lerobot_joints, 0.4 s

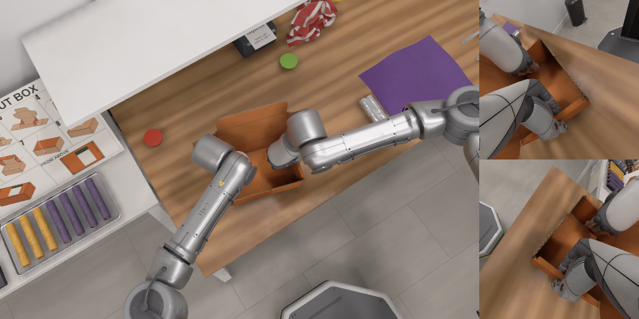R joints 70 42 -77 104 74 -71 -1, 616 -101 31, -3 -45 -89, 24 86 -44, 0, tips 17 39 131, 18 62 132, 7 48 69, -11 47 61. L joints 68 36 -67 89 82 -76 -42, 669 86 35, 18 36 -92, 22 89 39, 0, tips 16 -37 134, 18 -59 133, 7 -48 68, -11 -46 61. Torso joints 719. Base. Camera 362 193 1136, 29 -14 -95, -53 -85 -3
{"right_j1.pos": 70.4, "right_j2.pos": 42.3, "right_j3.pos": -76.5, "right_j4.pos": 103.5, "right_j5.pos": 73.5, "right_j6.pos": -71.2, "right_j7.pos": -1.0, "right_grip.pos": 0, "right_thumb_x.pos": 17.0, "right_thumb_y.pos": 39.3, "right_thumb_z.pos": 131.3, "right_index_x.pos": 17.7, "right_index_y.pos": 61.7, "right_index_z.pos": 131.8, "right_middle_x.pos": 7.3, "right_middle_y.pos": 48.1, "right_middle_z.pos": 68.7, "right_ring_x.pos": -11.0, "right_ring_y.pos": 46.6, "right_ring_z.pos": 61.3, "left_j1.pos": 68.3, "left_j2.pos": 35.9, "left_j3.pos": -66.9, "left_j4.pos": 89.4, "left_j5.pos": 81.7, "left_j6.pos": -75.5, "left_j7.pos": -42.2, "left_grip.pos": 0, "left_thumb_x.pos": 16.4, "left_thumb_y.pos": -37.2, "left_thumb_z.pos": 133.6, "left_index_x.pos": 18.1, "left_index_y.pos": -58.7, "left_index_z.pos": 133.4, "left_middle_x.pos": 7.1, "left_middle_y.pos": -48.1, "left_middle_z.pos": 68.2, "left_ring_x.pos": -10.6, "left_ring_y.pos": -46.2, "left_ring_z.pos": 60.7, "t1.pos": 718.8, "forward.pos": 0.0, "left.pos": 0.0, "turn_left.pos": 0.0}

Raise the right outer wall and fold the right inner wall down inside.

{"right_j1.pos": 66.5, "right_j2.pos": 47.4, "right_j3.pos": -72.6, "right_j4.pos": 108.2, "right_j5.pos": 72.6, "right_j6.pos": -63.4, "right_j7.pos": -2.0, "right_grip.pos": 0, "right_thumb_x.pos": 17.9, "right_thumb_y.pos": 68.0, "right_thumb_z.pos": 119.1, "right_index_x.pos": 21.3, "right_index_y.pos": 42.3, "right_index_z.pos": 123.5, "right_middle_x.pos": 7.3, "right_middle_y.pos": 49.1, "right_middle_z.pos": 67.6, "right_ring_x.pos": -11.0, "right_ring_y.pos": 46.5, "right_ring_z.pos": 60.4, "left_j1.pos": 69.0, "left_j2.pos": 35.2, "left_j3.pos": -68.2, "left_j4.pos": 89.6, "left_j5.pos": 80.3, "left_j6.pos": -76.5, "left_j7.pos": -40.8, "left_grip.pos": 0, "left_thumb_x.pos": 14.5, "left_thumb_y.pos": -66.8, "left_thumb_z.pos": 122.3, "left_index_x.pos": 25.0, "left_index_y.pos": -24.1, "left_index_z.pos": 112.4, "left_middle_x.pos": 7.1, "left_middle_y.pos": -48.2, "left_middle_z.pos": 68.2, "left_ring_x.pos": -10.7, "left_ring_y.pos": -46.2, "left_ring_z.pos": 60.6, "t1.pos": 718.2, "forward.pos": 0.0, "left.pos": 0.1, "turn_left.pos": 0.0}
